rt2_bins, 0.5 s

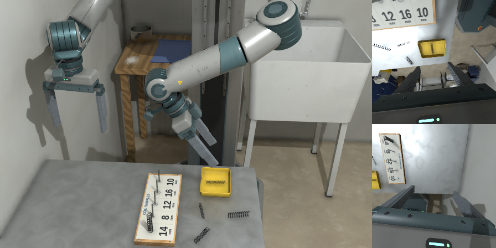R 612 -297 207, 0 0 -100, 0 -100 0, 128. L 558 70 126, -10 55 -83, -98 -18 0, 90. Camera 1462 170 816, -82 -16 -55, -19 98 0

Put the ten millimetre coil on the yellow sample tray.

1 128 128 128 128 128 128 0 128 128 128 128 128 128 75
